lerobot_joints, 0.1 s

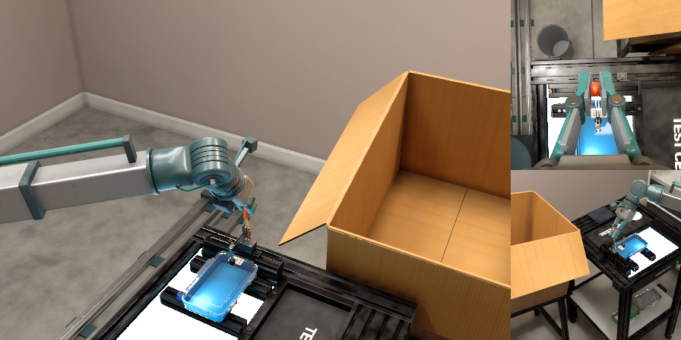R joints -32 99 175 184 30 -80 -58, 737 562 184, 0 59 -81, 100 0 0, 9. Torso joints 594. Camera 1198 -271 911, -39 73 -56, 88 47 1
{"j1.pos": -32.0, "j2.pos": 98.9, "j3.pos": 175.2, "j4.pos": 184.3, "j5.pos": 30.3, "j6.pos": -79.5, "j7.pos": -58.4, "grip.pos": 9, "t1.pos": 594.5}

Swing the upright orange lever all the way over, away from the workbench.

{"j1.pos": -34.9, "j2.pos": 99.7, "j3.pos": 190.4, "j4.pos": 199.4, "j5.pos": 21.0, "j6.pos": -84.6, "j7.pos": -54.2, "grip.pos": 0, "t1.pos": 594.4}
